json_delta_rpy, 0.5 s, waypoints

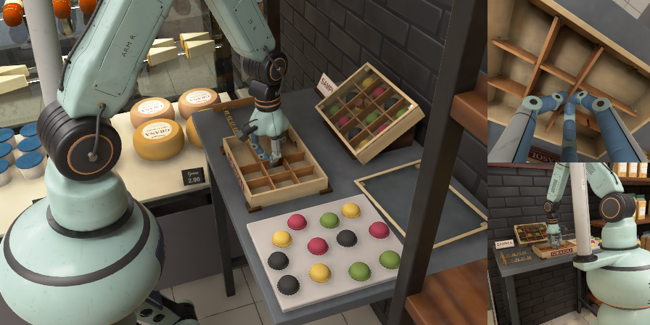R 374 132 19, 2 -3 -100, 0 100 -3, 0, tips 0 -9 146, 5 4 146, -5 4 146. Base. Camera 106 -757 732, 17 77 -61, 96 -27 -7

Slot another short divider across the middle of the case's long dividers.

{"arm": {"position": {"x": -0.3, "y": 0.3, "z": -2.6}, "rotation": {"roll": -0.2, "pitch": 1.4, "yaw": 0.0}, "grip": 0.20, "thumb": {"thumb_x": 0.0, "thumb_y": 22.0, "thumb_z": -14.3}, "index": {"index_x": -25.3, "index_y": -15.6, "index_z": -22.4}, "middle": {"middle_x": 26.1, "middle_y": -16.6, "middle_z": -23.0}}, "base": {"forward": -0.2, "left": 0.1, "turn_left": 0.0}}
